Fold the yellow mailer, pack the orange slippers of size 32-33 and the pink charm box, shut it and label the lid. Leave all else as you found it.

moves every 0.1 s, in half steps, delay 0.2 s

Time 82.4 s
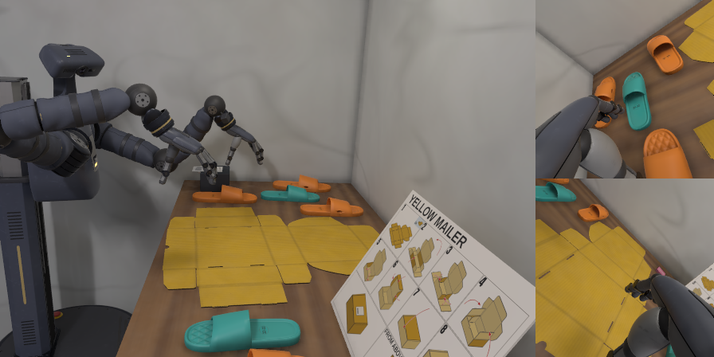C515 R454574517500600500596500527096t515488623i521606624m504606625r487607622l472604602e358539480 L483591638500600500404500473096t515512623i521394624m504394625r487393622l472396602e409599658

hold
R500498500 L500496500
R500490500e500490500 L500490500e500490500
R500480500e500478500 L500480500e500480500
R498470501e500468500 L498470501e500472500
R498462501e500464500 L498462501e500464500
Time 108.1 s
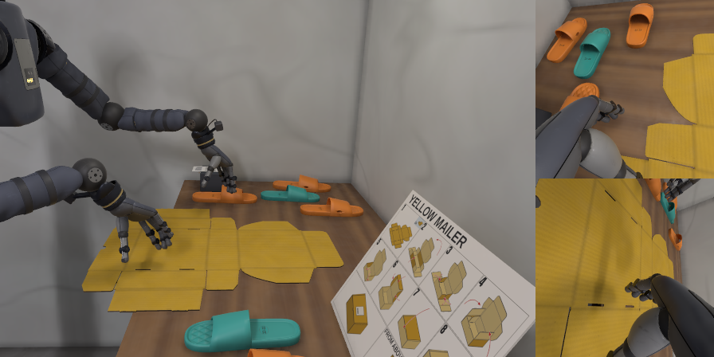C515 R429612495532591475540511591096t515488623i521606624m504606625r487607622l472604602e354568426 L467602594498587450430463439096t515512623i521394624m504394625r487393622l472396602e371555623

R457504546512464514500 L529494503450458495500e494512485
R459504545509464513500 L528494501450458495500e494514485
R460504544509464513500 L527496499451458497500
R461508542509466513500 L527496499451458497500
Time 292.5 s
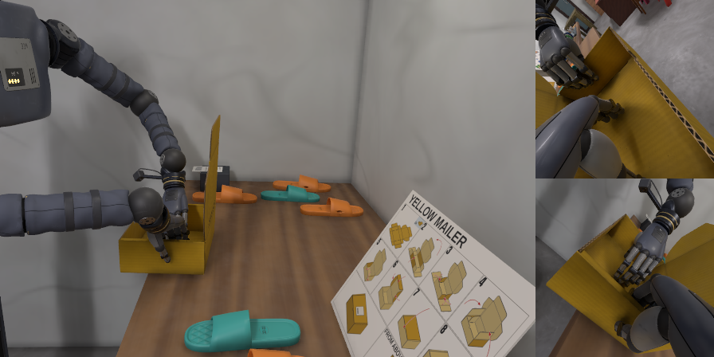C515 R445615494517597518494483598003t515538623i522556625m504556625r488557622l472558610e372565429 L440623538517599499497501600096t516508623i521394624m504394625r488393622l472395602e399542625

hold
hold
hold
Rt503527488i498485493m501489494r501492496l503494498
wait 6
R503512496503502485500t503524490i499486495l502495498
R504516498505500472500t502517494i499490496m500492496r500494497
R501520497506500465500t501513495i499493497m500493496l502496498
R500522496506500465500t500511496i498495498m500494497
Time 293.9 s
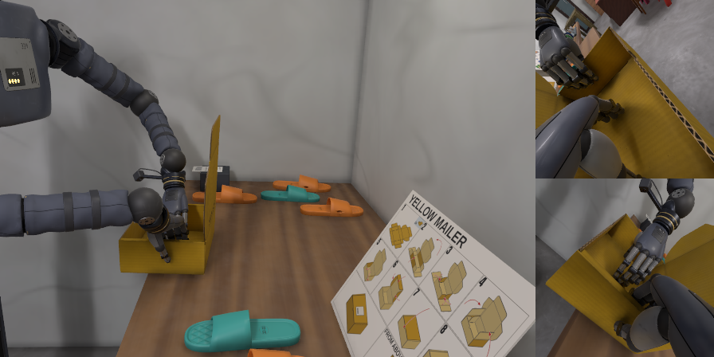C515 R446615494520596518493483598003t516538623i522556625m505556625r488557621l473558610e370566429 L440623538517599499497501600096t516508623i521394624m504394625r488393622l472395602e399542625

R498524496504502466500t500510497i499497499m500496498r501496498l502497499 Lt503499500
R498526496503502469500t500509498l502498499
R498528496502502478500t500508498
R498532496t501508498i500497499m500497499r500497499
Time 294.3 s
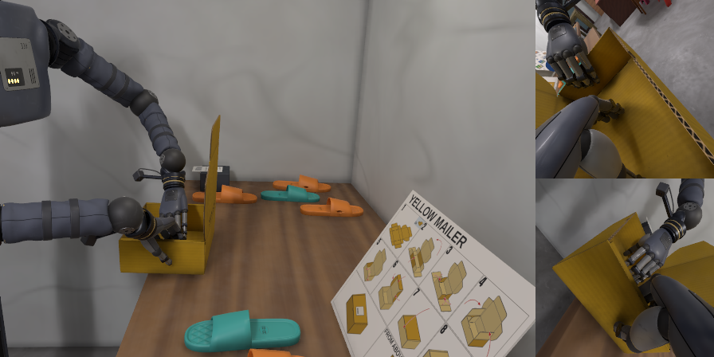C515 R446617495543588521488482598005t515536623i521556625m504556624r487556621l472558609e361569427 L440623538517599499497501600096t516508623i521394624m504394625r488393622l472395602e399542625

R500532496t502507498i500498499l502499499
R500532496t503506499i500499500m500498500r500498499l501499500
R500538496t501502500m500499500r500499500l500499500
R500542496t500499500i500501500m500501500r500501500l499500500
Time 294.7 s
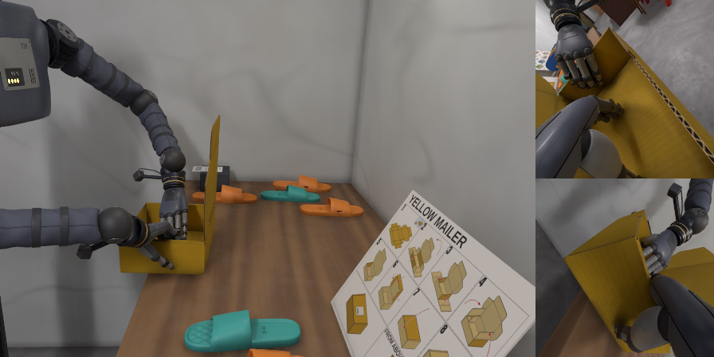C515 R446620495552583522487482597006t513535624i522556625m504556625r487557621l474559608e358570428 L440623538517599499497501600096t517508623i521394624m504394625r488393622l472395602e399542625

R500544496t500499500i500502500m500502500r500502500l500502500
R502544495t500498500i500504500m500503500r500503500l499503500
R502544495498498496500i500503500l500503500
R502542495t501498499i500503500m500503499r500503500l500503500
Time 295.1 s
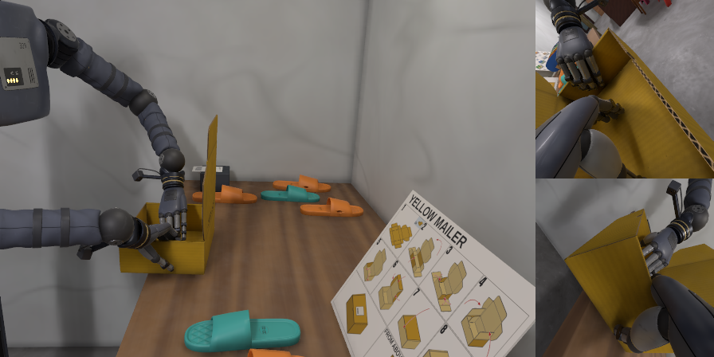C515 R446620495550583522488481597009t513533624i522557625m504557625r487558621l473560609e358570429 L440623538517599499497501600096t517508623i521394624m504394625r488393622l472395602e399542625

R502534495t501492500i500509500m500510500r500509500l500509500
R501524493t501492500r500509500 Lt501499500
R502506495496500493500t501495501l500506500
R501488497494502494500i499503500l500503500
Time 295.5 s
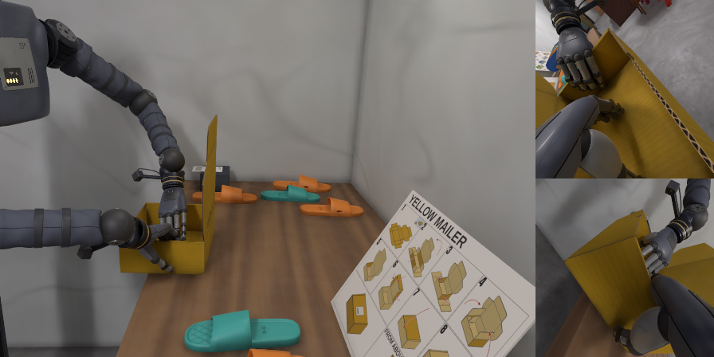C515 R446621495549584523488481597018t514530624i522563625m504563624r487563621l473565609e359570429 L440623538517599499497501600096t517508623i521394624m504394625r488393622l472395602e399542625

R498466501488504502500
R493446504482508512500
R491440505478510519500 Lt498498501
R491440505478510523500
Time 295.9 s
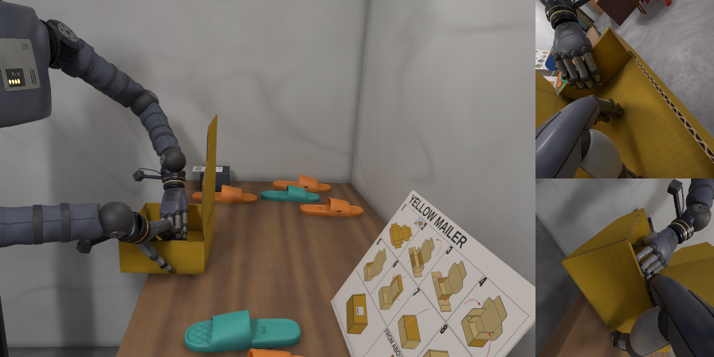C515 R445617494548586517489487599030t514524625i521569625m504569625r487569621l473572609e359569426 L440623538516599500497501600096t519509623i521394624m504394625r488393622l472395602e399542625

R495438503485508526500
R496436502493504529500 Lt498499500
R498442501497500529500 Lt497499500
R498452501500500525500
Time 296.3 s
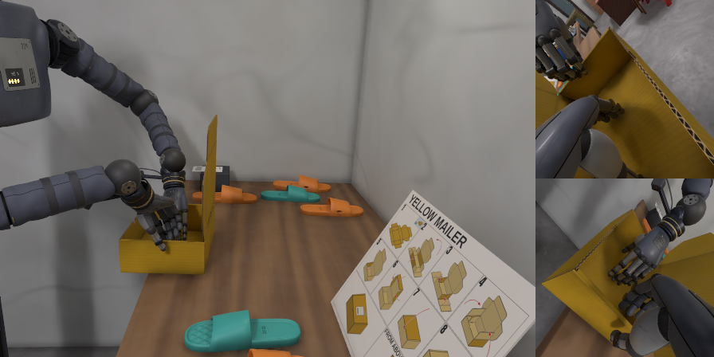C515 R443603494532595501498500600030t514525625i521570625m504569625r487569621l473572609e369565426 L440623538516599500497501600096t519508623i521394624m504394625r488393622l472395602e399542625

R498472501501500515500
Lt497498500
R500500500
Lt497498500
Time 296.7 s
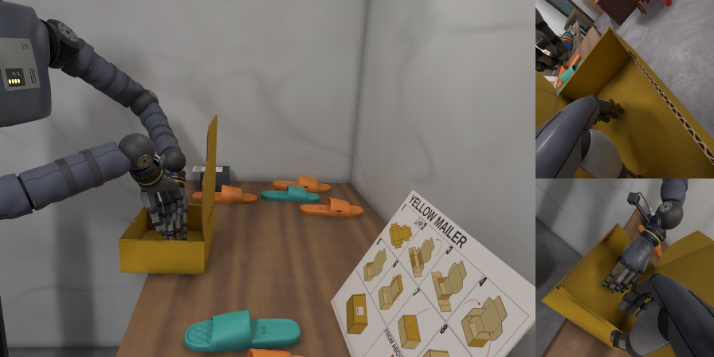C515 R442594494518598501498500600030t514525625i521570625m504569625r487569621l473572609e374562426 L440623538516599500497501600096t518509623i521394624m504394625r488393622l472395602e399542625

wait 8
Lt498498500
hold
hold
hold
hold
Lt498499501
hold
hold
hold
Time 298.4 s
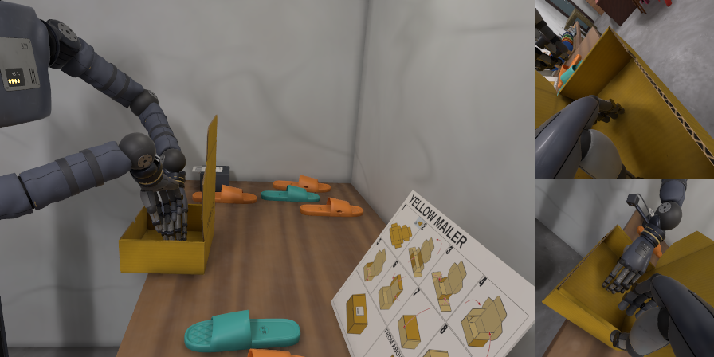C515 R442594494517598501498500600030t514525625i521570625m504569625r487569621l473572609e374562426 L440623538516599499497501600096t515508622i521394624m504394625r488393622l472395602e399542625

Lt499499500
hold
hold
Lt500499500
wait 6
Lt500499500
hold
Lt501499500
hold
Lt501499501
